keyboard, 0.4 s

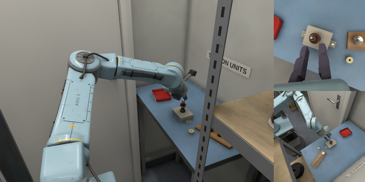R 192 481 783, 39 80 45, 76 1 -65, 21. Camera 609, -2 49 87, 100 5 0

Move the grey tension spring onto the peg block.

> a1 w4 i1 l1
